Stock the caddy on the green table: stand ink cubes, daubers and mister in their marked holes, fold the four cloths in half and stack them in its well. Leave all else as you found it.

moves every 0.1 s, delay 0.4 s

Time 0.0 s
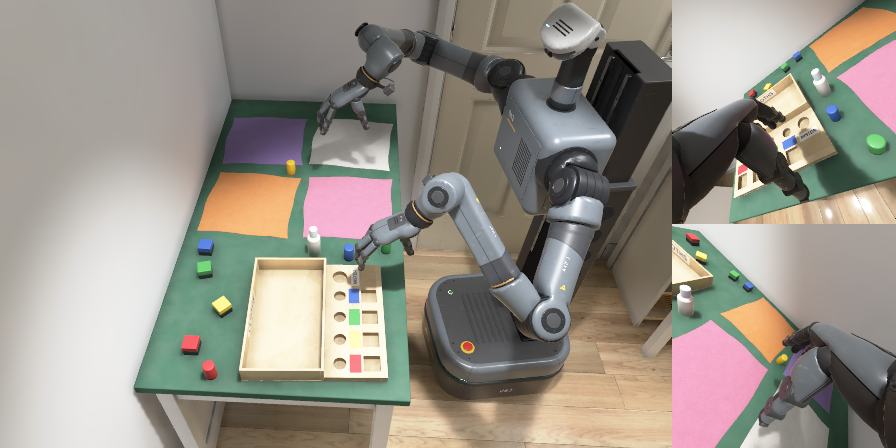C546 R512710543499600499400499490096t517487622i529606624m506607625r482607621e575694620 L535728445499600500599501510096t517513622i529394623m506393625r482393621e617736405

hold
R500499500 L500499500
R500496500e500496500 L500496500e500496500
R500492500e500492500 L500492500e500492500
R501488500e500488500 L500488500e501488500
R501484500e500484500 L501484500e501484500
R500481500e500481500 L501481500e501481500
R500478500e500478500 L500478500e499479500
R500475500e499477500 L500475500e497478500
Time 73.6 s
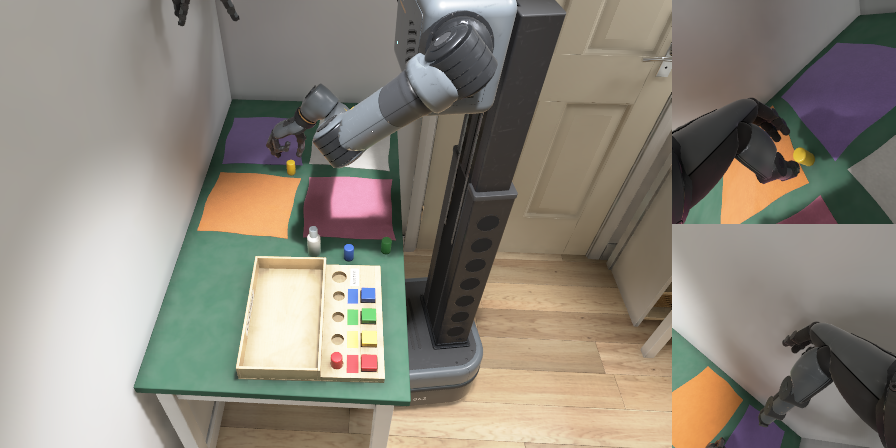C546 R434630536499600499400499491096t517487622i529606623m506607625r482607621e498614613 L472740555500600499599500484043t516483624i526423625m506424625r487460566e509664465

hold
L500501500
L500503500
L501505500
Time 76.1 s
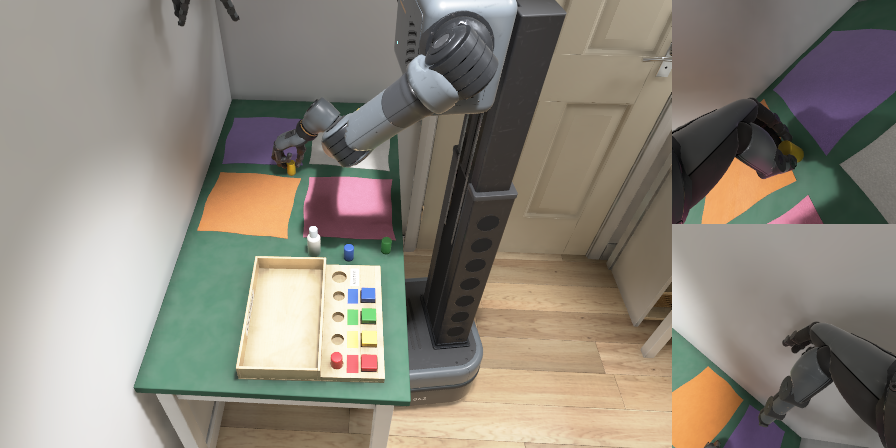C546 R434630536499600499400499491096t517487622i529606623m506607625r482607621e498614613 L472750555500600500599500484020t516473624i525437625m506437624r487460566e514667469

Lr500500497
hold
hold
L500496499r500499499
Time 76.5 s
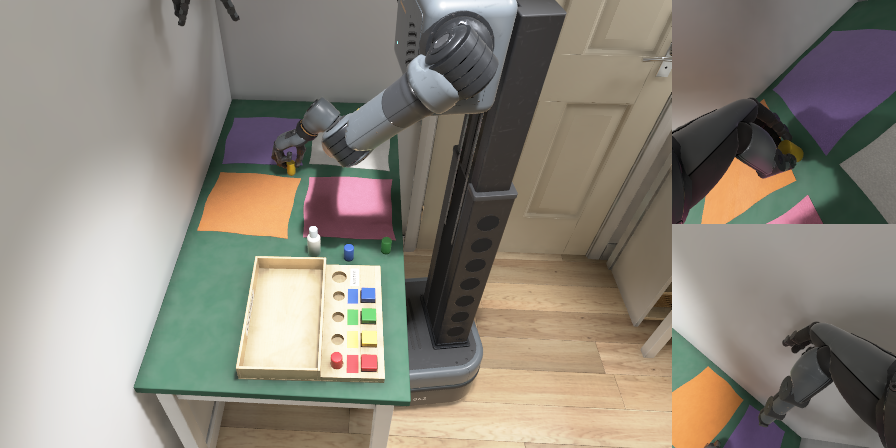C546 R434630536499600499400499491096t517487622i529606623m506607625r482607621e498614613 L472750555500600500599500484019t516472624i525437625m506437624r487460562e514667469

L500490499
L500483499
L501476498r500499499e489492490
L501469497
L500462497
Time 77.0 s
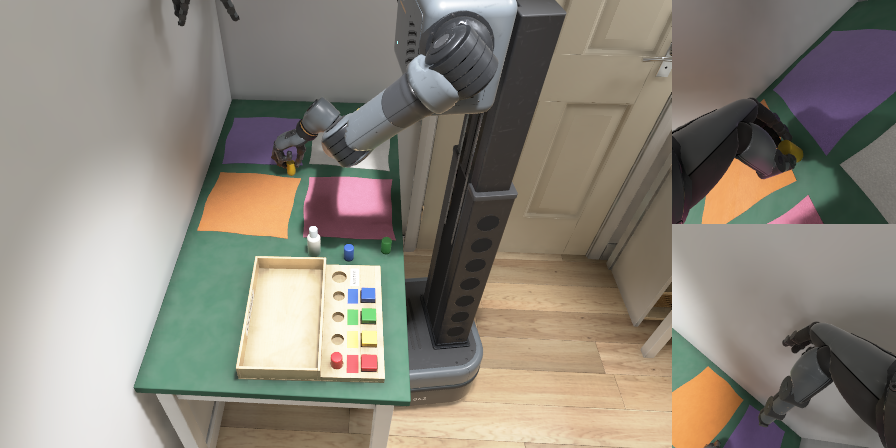C546 R434630536499600499400499491096t517487622i529606623m506607625r482607621e498614613 L472750555500600500599500484019t516472623i525437625m506437624r487460559e513666468

L501460491
L503460483e487490475
L505469476500496500500e492493475
L506482473500490500500e500500480
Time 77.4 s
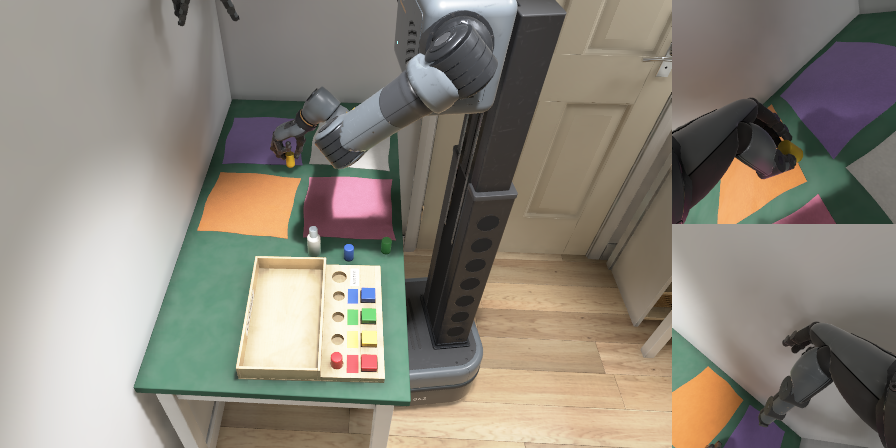C546 R434630536499600499400499491096t517487622i529606623m506607625r482607621e498613613 L472739554500600500599500484019t516472623i525437625m506437624r487458558e509664464

L508493467499485500500e506506480
L510498460499484500500e508508474
L511500455499484499500e511508469
L511501453499484499500e513507469
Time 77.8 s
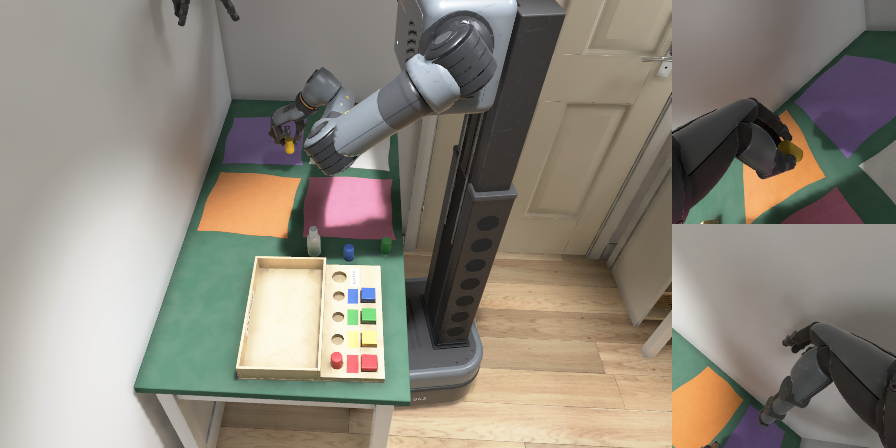C546 R434630536499600499400499491096t517487622i529606623m506607625r482607621e498613613 L473723548500600500599500486019t516472623i525437625m506437624r487458558e505660454

L511501452500484500500e515506468
L512501453500484500500e516505469
L512501453499484500500e517503470
L512501453499484500500e518502470
